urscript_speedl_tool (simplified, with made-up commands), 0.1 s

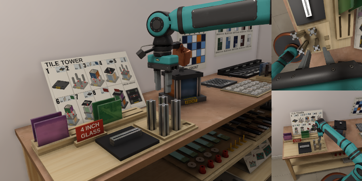R 89 212 772, 0 100 0, -61 0 79, 40. Base. Camera 371, -1 27 96, 100 5 0

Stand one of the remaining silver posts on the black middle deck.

speedl(in_tool([0.000, 0.000, 0.000, 0.00, 0.00, 0.00]), a=5)
rq_move(162)
set_base([0.000, 0.000, 0.00])
